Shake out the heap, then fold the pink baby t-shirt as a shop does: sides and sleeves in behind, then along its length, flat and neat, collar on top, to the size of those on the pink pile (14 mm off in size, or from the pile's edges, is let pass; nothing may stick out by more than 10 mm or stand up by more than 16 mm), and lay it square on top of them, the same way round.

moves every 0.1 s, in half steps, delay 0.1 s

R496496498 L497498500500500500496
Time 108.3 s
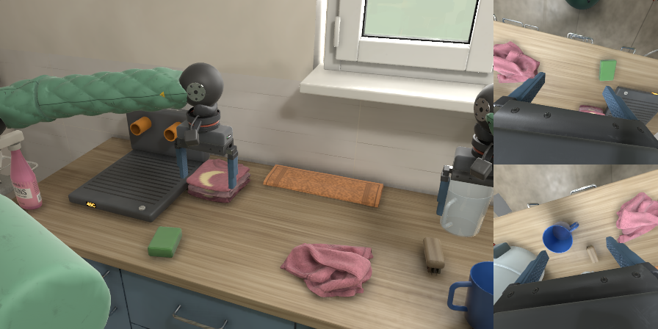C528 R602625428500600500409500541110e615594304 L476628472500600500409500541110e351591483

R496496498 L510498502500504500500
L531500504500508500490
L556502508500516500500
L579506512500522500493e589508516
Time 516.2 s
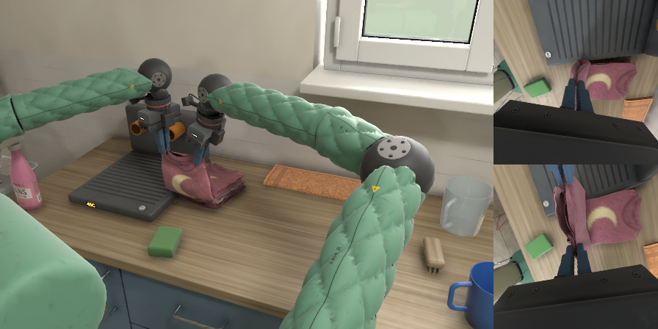C528 R465643526472594517549498587007e559592415 L440644542501600499569500572005e329606481

R524500535 L524498535
R523502531 L524500532
R523504528 L520504528
R520504528 L519506526
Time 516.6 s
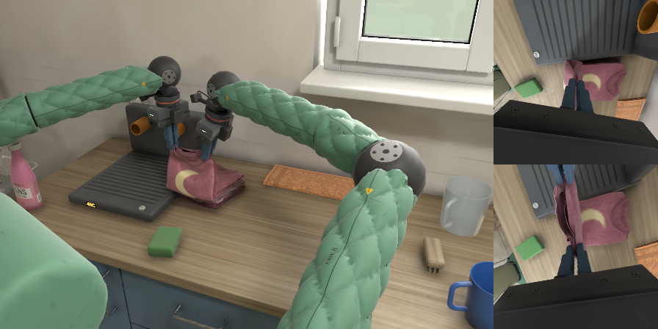C528 R470644534472594517548498587007e556596418 L444645550501600499569500572005e336606484

R517508525 L519508526
R517512525 L517510525
R519514523 L519514523
R519514523 L519514523
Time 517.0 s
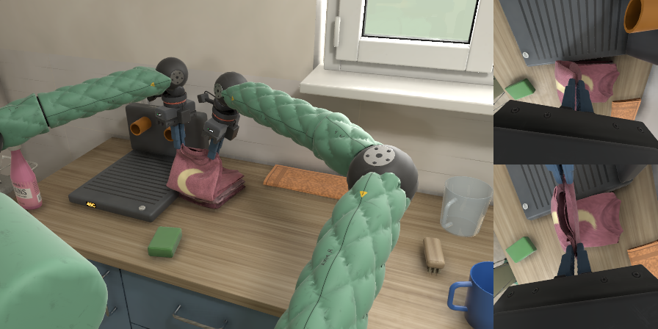C528 R473647540472594517548498587007e555599420 L448647556501600499569500572005e342607486

R519514523 L518516522
R516516520 L516516520
R515518519 L515518519
R515520519e475528523 L513520520
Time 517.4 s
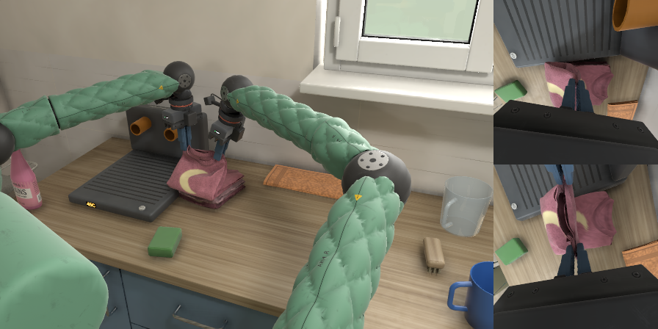C528 R477651545472594517548498587007e553602423 L452652561501600499569500572005e347609488

R515522519 L515522519
R513522518 L513522518e541514512
R515524516 L513522518
R514524515 L512522516
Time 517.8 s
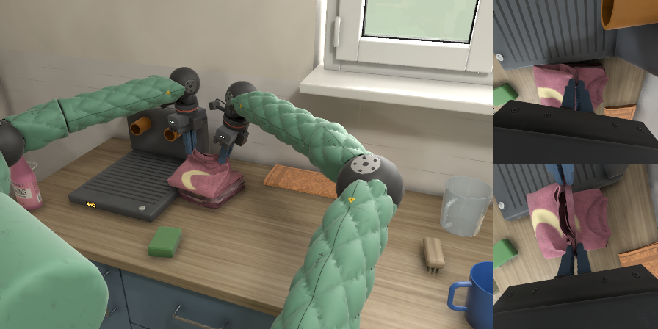C528 R480656550472594517548498587007e551605425 L454657566501600499569500572005e352611489

R514526515 L512524513
R511524515 L512524513
R508518512 L509520510
R505514506 L507514507
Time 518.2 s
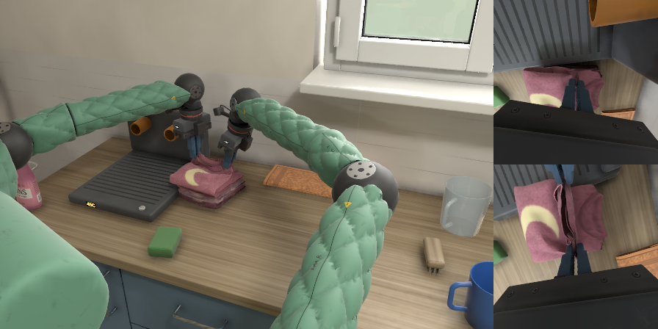C528 R482662554472594517549498587007e550609427 L457663570501600499569500572005e356613491

R503506500 L503504503
hold
hold
hold
hold
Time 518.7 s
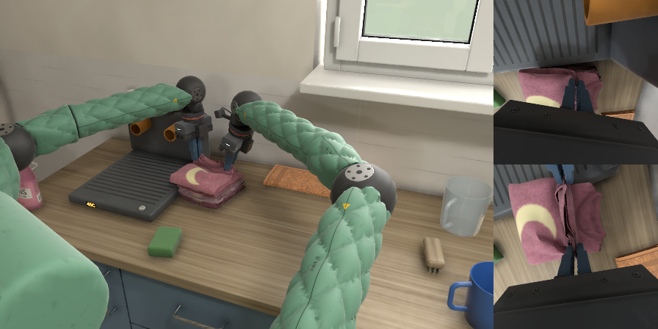C528 R482664554472594518549498587007e549611427 L457664571501600499569500572005e357614491

R503498500 L503500500
R504502502 L504502502
R507504505 L507504505
R510504505 L508504506
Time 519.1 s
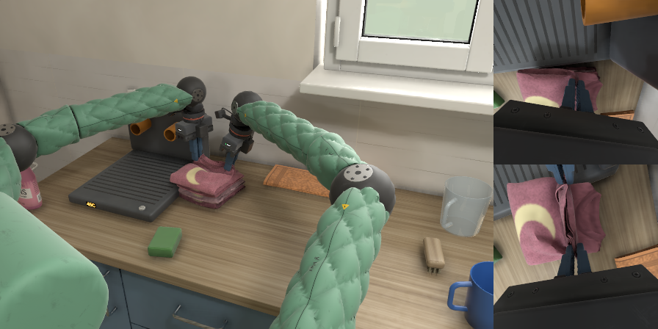C528 R483665555472594517548498587007e549612428 L458665571501600499569500572005e358615491

R510504507 L510504507
R510504507 L508504509
R508504509 L508504509
R509504510 L508504509
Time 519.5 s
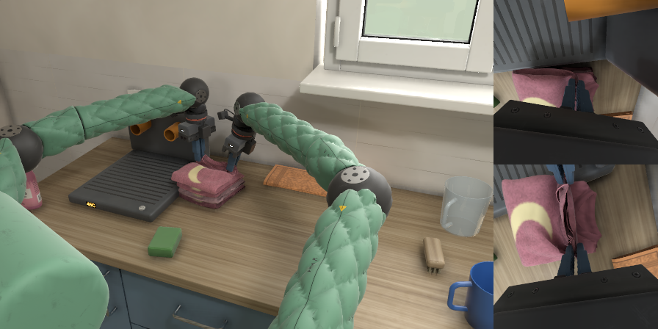C528 R485666557472594517549498587007e548613429 L459667574501600499569500572005e361615492

R507504507 L507502507
R506502503 L504500504
R503498500 L503498500
hold
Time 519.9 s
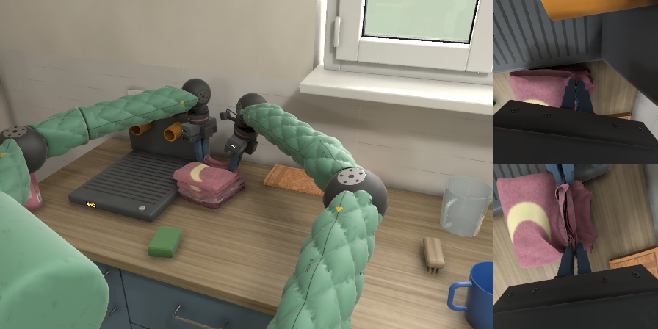C528 R486668559472594517549498587007e546615430 L461668576501600499569500572005e363616492

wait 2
R500498494 L499496496
R499498493 L499496493
R498496491 L498496491
R496496487 L495498488
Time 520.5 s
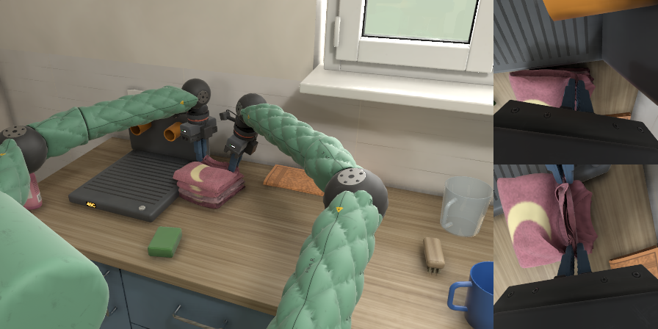C528 R486668559472594517549498587007e547615430 L460668575501600499569500572005e363616492

R496498487 L493498487
R496498487 L495498488
R496498490 L496498490
R498498491 L498498491
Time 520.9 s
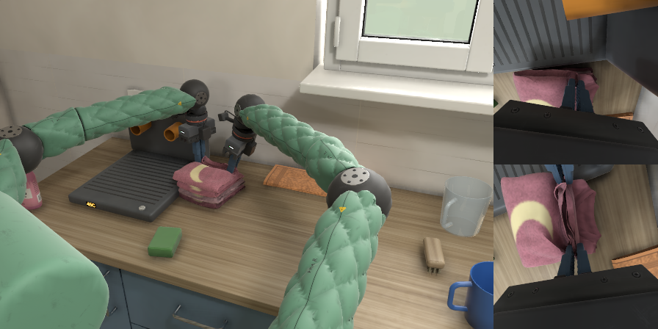C528 R485668557472594518549498587007e548614429 L459668573501600500569500572005e360616492

R499498493
hold
hold
hold
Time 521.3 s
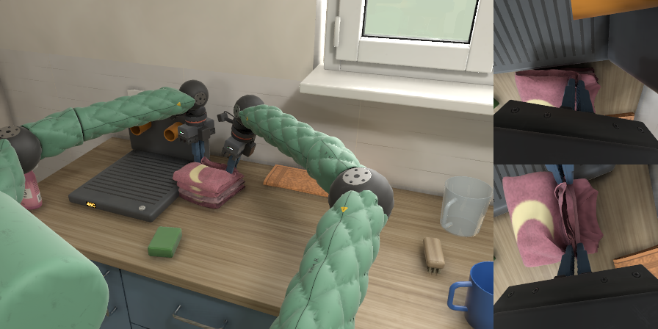C528 R484668557472594518549498587007e549614428 L459668573501600499569500572005e360616492

hold
R499498496 L499498496
R499498493 L497498494
R498498491 L498496491
R496496490 L496496490
R496498490 L496498490
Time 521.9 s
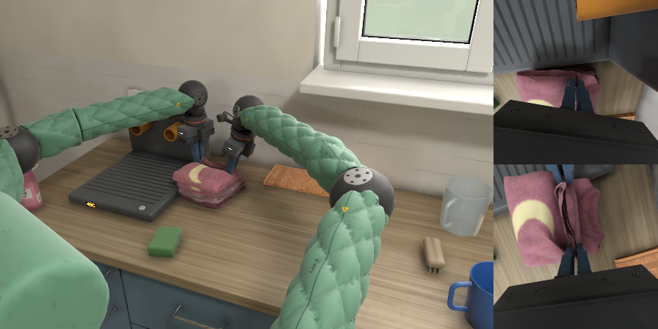C528 R484668556472594518549498587007e549614428 L458668572501600499569500572005e359616492

R498498489 L496498490
R498498491 L498498491
L499498493
R497498494
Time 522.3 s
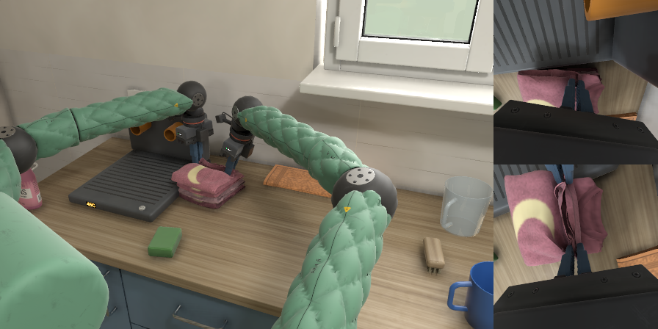C528 R483668555472594518549498587007e550613428 L458668571501600500569500572005e357616492

R500498494 L499498496
hold
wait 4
R501498499 L501498499
R503498500 L504498502
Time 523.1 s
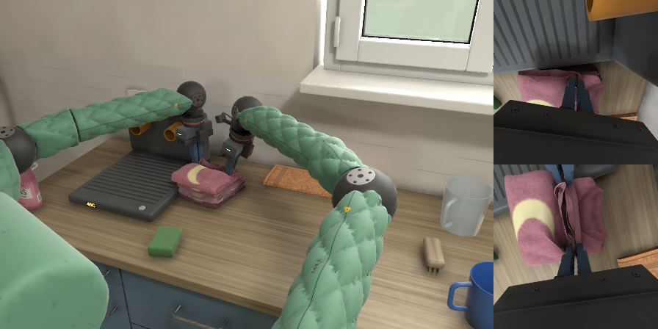C528 R483668554472594518549498587007e550613428 L458668571501600499569500572005e357616492

R506498503 L506496503
R507496505 L507496505
R508496506 L508498506
R510496507 L508498506
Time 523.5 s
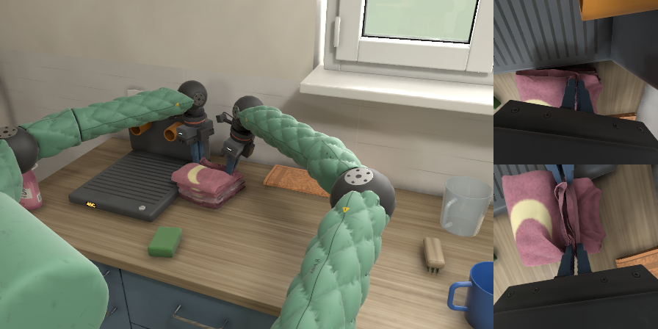C528 R483668556472594518548498587007e549614428 L458668572501600499569500572005e359616492

R508498506 L505496506
R506498503 L504496504
hold
hold
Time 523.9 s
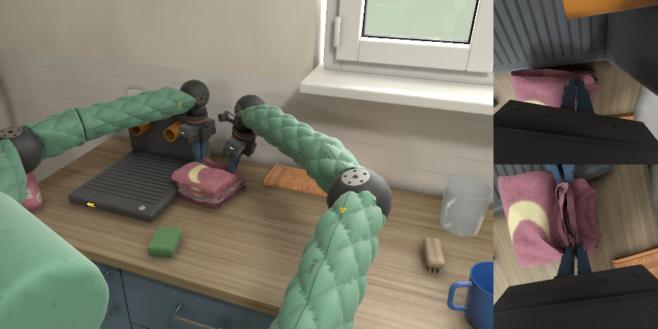C528 R485668557472594517549498587007e548614429 L460668574501600499569500572005e361617492

hold
R503496497501500499500 L501496499503500500500
R504496502503500497508 L504496502504500499510
R506496503504500499500 L507496502504502499500
R505496506506500497518 L508498503504502496520
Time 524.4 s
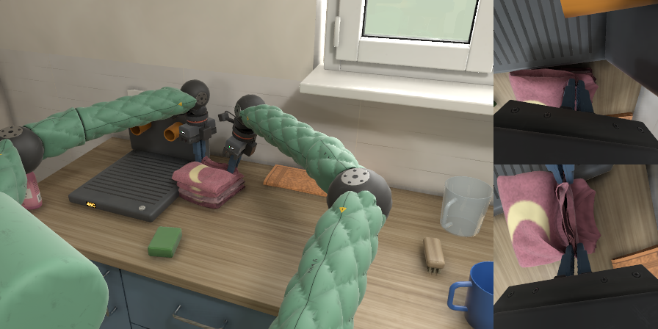C528 R485668558473594518548497587007e548614429 L460668574501600501569499572005e361616492

R507496505506500497500 L510498505504500496500
R504496504504500496505 L507496505506500497505
R506496503504500496500 L507494502506500497500
R503496503 L506496500
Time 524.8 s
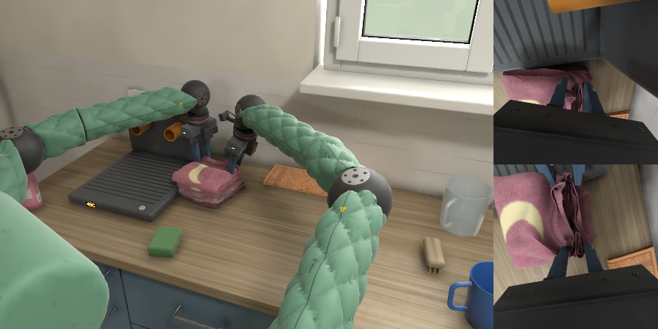C528 R486668560474594521548493587030e548614429 L462668576503600504569495572030e361617492

R503496500503500500500 L503496500
L501498499501500499500
R502496496
hold
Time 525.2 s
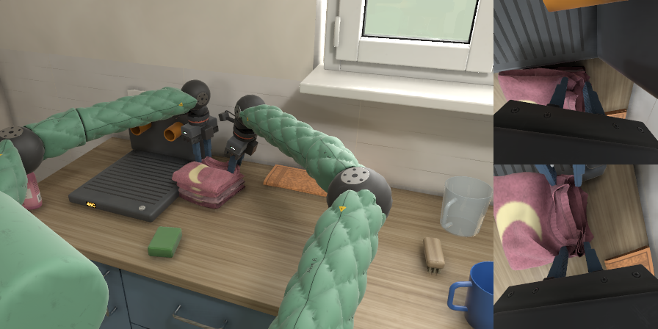C528 R487668560475594523548491587030e548614429 L462668576504600505569493572030e361617492

hold
hold
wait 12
L502496496501500501503
R501496499501500499503 L503496497503500500500
